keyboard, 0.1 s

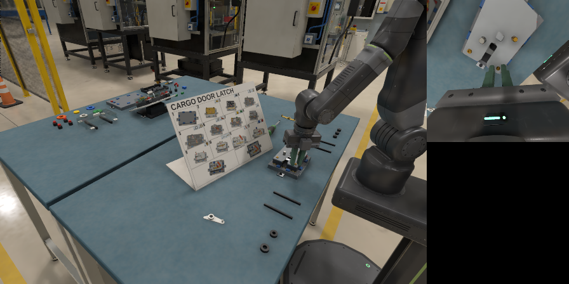R 308 495 695, 0 100 0, 100 0 4, 14. Base. Camera 553, 1 52 86, 100 -2 0

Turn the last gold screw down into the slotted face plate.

> f1 q11
